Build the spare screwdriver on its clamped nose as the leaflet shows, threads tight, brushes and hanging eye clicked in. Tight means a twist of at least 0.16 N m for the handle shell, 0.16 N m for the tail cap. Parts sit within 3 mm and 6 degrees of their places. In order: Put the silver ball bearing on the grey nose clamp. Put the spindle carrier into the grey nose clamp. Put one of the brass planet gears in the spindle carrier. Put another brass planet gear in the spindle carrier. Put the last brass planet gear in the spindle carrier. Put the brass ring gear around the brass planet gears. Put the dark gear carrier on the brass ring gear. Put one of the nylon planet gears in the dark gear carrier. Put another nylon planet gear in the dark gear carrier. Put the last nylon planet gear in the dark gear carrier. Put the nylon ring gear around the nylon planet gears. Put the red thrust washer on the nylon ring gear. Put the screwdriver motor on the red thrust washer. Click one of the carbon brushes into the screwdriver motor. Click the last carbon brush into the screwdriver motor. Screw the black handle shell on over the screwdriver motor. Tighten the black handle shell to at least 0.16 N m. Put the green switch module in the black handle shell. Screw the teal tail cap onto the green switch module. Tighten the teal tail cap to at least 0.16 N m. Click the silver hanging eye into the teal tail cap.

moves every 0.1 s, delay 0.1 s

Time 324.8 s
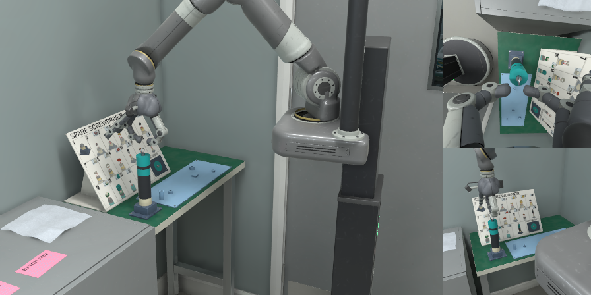C520 R439660709495600503411495545029t500473658i530625657m500525660r470624657e515531680

R545491493
R535496495
R520499497t500499500
R508500499
hold
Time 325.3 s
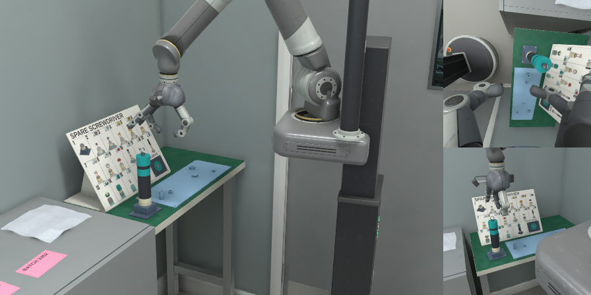C520 R457654707495600503411494545048t500463658i530625657m500534660r470625657e532520681

hold
hold
R500500500
hold
hold
